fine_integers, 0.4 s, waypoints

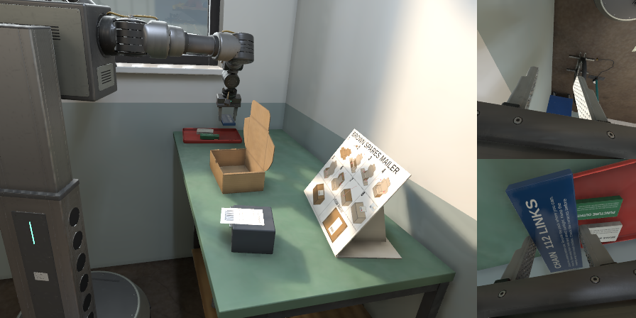R 560 -532 971, 28 5 -96, -23 97 -2, 59. L 364 69 1123, 0 42 -91, -98 -16 -8, 50. Base. Camera -993 -642 1407, 92 3 -38, 5 -100 6
55980,-53165,97116,-3276,28386,208,5945,36426,6884,112312,-21283,17846,3910,4990,0,0,0

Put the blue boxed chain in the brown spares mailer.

41224,-50759,97914,-3852,28290,189,5675,36374,6867,112333,-21275,17842,3893,4990,3,0,6
